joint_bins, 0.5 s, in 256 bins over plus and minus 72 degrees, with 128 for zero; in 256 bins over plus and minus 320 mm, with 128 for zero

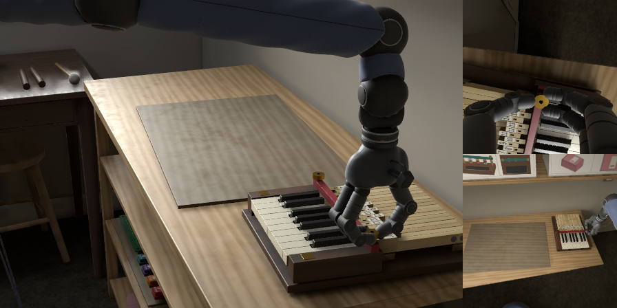R joints 103 59 -122 52 -78 18 -99, 792 -840 78, 0 1 -100, -100 -5 0, 11, tips 0 -18 158, 15 15 160, -15 14 159. Torso joints 678. Base. Camera 173 -1884 714, 30 88 -37, 94 -33 -1

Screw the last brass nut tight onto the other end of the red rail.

122 129 142 126 123 120 219 0 128 128 128 128 128 128 128 128 128 128 128 128 128
